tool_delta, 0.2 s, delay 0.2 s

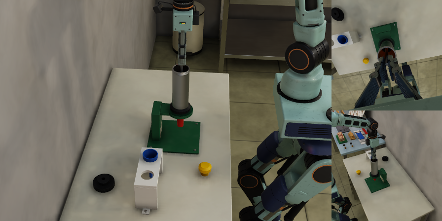R 50 786 1299, 0 100 0, 5 0 100, 8. Base. Camera 1133, 0 61 79, 100 0 0

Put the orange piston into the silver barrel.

R500500500500500500520 B500500500
